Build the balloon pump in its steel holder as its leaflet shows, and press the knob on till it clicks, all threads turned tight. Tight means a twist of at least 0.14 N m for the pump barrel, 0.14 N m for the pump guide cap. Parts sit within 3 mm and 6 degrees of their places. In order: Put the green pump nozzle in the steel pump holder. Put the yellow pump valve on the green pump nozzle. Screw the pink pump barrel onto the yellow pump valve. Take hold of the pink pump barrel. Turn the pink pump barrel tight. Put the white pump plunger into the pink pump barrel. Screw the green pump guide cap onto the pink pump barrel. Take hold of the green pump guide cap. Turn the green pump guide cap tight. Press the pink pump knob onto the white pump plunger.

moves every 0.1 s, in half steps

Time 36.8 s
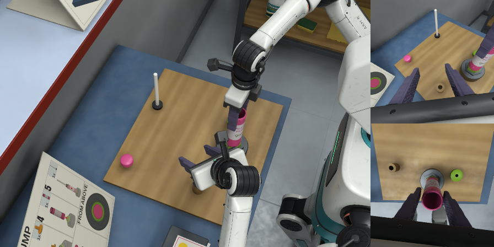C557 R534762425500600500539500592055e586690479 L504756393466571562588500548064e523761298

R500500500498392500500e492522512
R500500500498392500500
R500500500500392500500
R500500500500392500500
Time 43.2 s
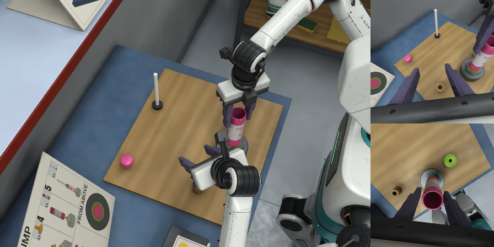C557 R535763425500600500586500550055e588685477 L504756393466571562588500548064e523761298

R500500500500392500500
R500500500500392500500e490522512
R500502500500392500500
R500500500500392500500
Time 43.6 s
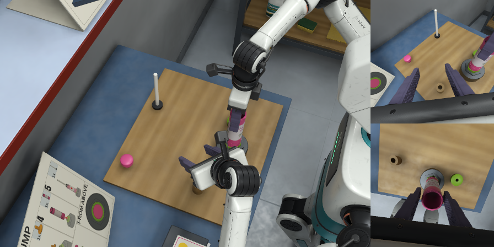C557 R535763425500600500521500598055e586691480 L504755393466571562588500548064e523761298

R500500500500394500500
R500500500500394500500
R500502500500392500500e493522507
R500502500500392500500
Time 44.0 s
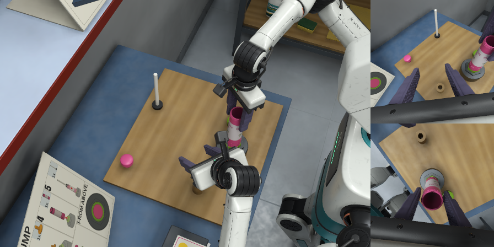C557 R535763425500600500443500582055e584697482 L504756393466571562588500548064e523761298

R500500500500392500500
R502500500500392498500
R500500500500392498500e493518504
R500500500500392500500
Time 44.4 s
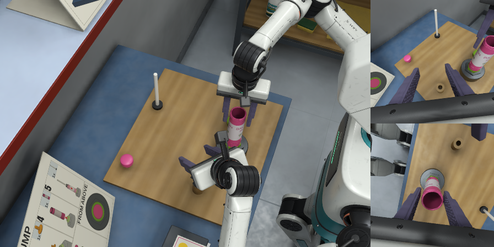C557 R535763425500600500401500514055e582702483 L504756393466571562588500548064e523761298

R500500500500392500500
R500502500500392500500
R500502500500392500500e494516501
R500500500500392500500
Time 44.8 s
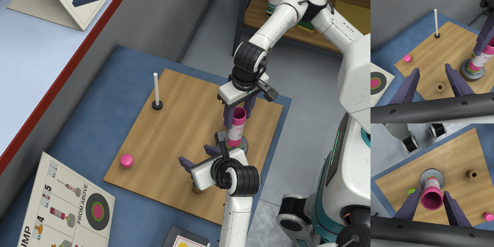C557 R535763425500600500423500436055e580707484 L504756393466571562588500548064e523761298

R500498500500394500500
R500500500500394500500
R500502500500392500500
R500502498500392500500e493512497
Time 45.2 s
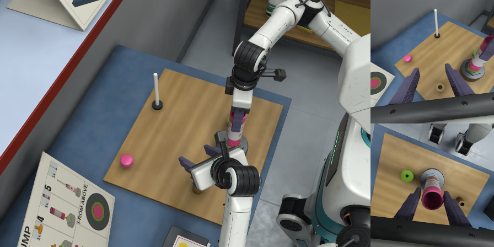C557 R535763425500600499494499400055e579711485 L504756393466571562588500548064e523761298

R500500500502400500500
R500500500502438500500
R500500500500478500500
hold
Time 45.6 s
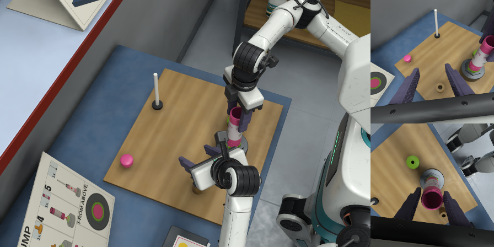C557 R535763425500600500542500409055e578713484 L504756393466571562588500548064e523761298

R500500500500500500484
hold
R500500500
hold
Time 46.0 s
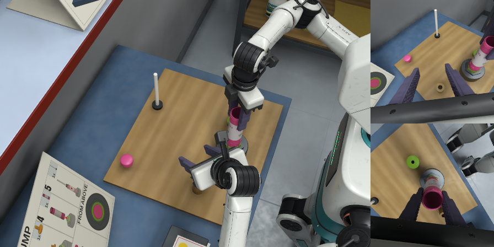C557 R535763425500600500542500409045e578713484 L504756393466571562588500548064e523761298

hold
hold
R500500500500508500492
R500500500500546500500
R500500500500586500500
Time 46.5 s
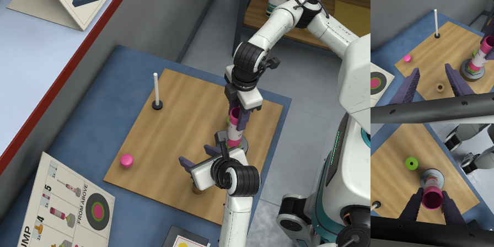C557 R535763425500600500528500404044e578712484 L504756393466571562588500548064e523761298

R500500500500604500500
R500500500500608500500e506480499
R500500500500608500500
R500500500500608500500
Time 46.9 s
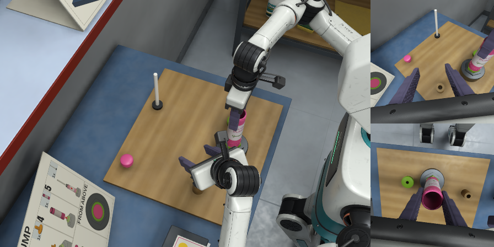C557 R535763425500600500449500414044e579709484 L504756393466571562588500548064e523761298

R500500500500606500500e508478498
R500500500500606500500
R502500500500608500500
R502500500500608500500
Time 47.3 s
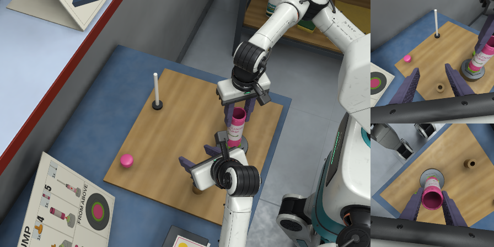C557 R535764425500600500402500478044e581704484 L504756393466571562588500548064e523761298

R500500500500608500500e507476495
R500500500500604498500
R500500500500590500500
R500500498500574500500
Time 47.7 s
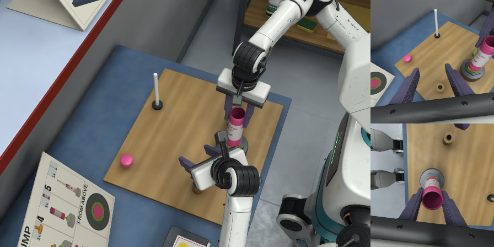C557 R535764425500600500414500552044e583700483 L504756393466571562588500548064e523761298

R500500498500566500500
R500500500500566500500
R500500500500566500500e507482495
R500500500500568500500
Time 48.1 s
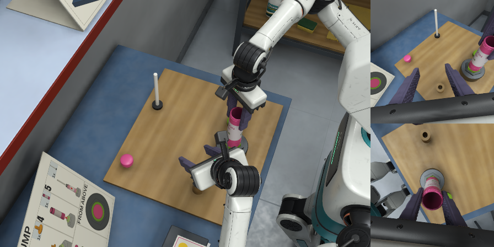C557 R535764425500600500449500586044e583697482 L504756393466571562588500548064e523761298

R500500500500568500504
R500500500500566500500
R500500500500542500500
hold
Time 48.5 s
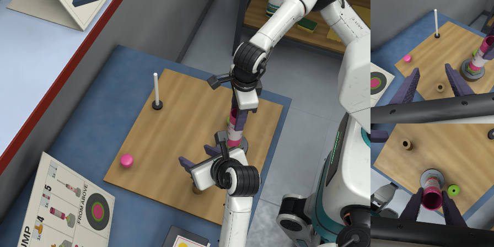C557 R535764425500600500487500599044e584694481 L504756393466571562588500548064e523761298

hold
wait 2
R500500500500504500519
hold
hold
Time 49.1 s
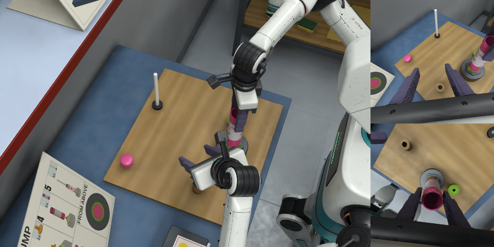C557 R535764425500600500489500599062e584694481 L504756393466571562588500548064e523761298

hold
hold
hold
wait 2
R498476500499502506500
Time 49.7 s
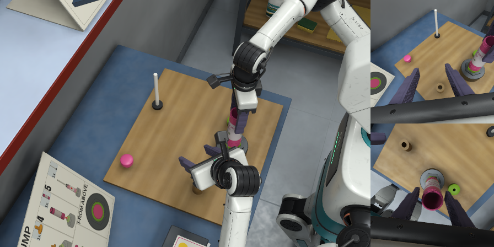C557 R535763425499600500490500599063e584694481 L504756393466571562588500548064e523761298

R496450501498502513500
R495434503497502517500
R487432507498502519500e534470507
R470452522498504519500
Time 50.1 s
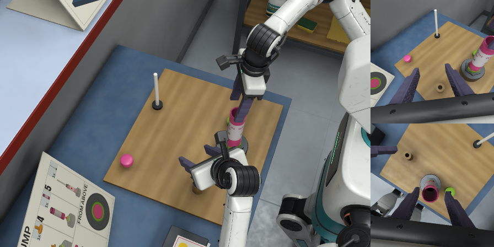C557 R533751426488599499491500600063e591689483 L504756393466571562588500548064e523761298

R453478538498504519477
R436498558498504521500
R424508568499504525500
R418512571499504527500
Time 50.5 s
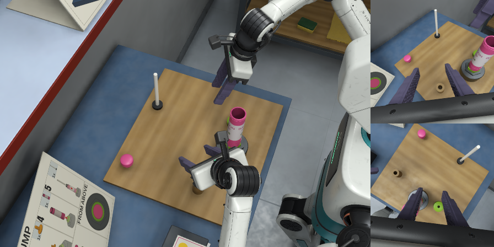C557 R518749439470595498495500600040e595692488 L504756393466571562588500548064e523761298

R417512574500504529500
R419512573500504529500e516526527
R419512573500504529500
R417510574500506529500
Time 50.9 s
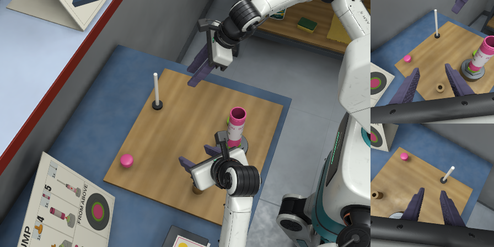C557 R500751456451587499498500600040e597698494 L504756393466571562588500548064e523761298

R418514569500506529500
R418524559500504529500
R423536546499504527500
R440538528500504522500
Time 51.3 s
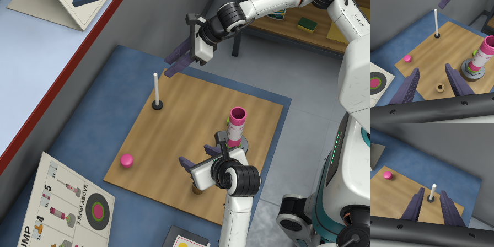C557 R483758468435576501501500600040e596707497 L504756393466571562588500548064e523761298

R461534510501502516500e492518502
R482520500
R494504499499500504500
hold
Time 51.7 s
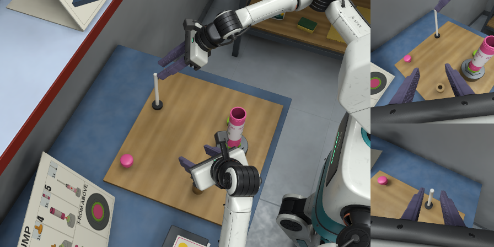C557 R479761469431572501502500600040e595709498 L504756393466571562588500548064e523761298

hold
R489512498
R482524500
R475534499
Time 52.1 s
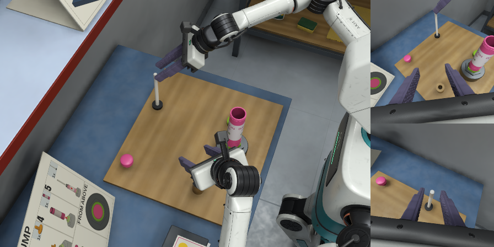C557 R476764469431572501502501600040e593711497 L504756393466571562588500548064e524761298

R473534499
R476528501
R482520500
R492512500
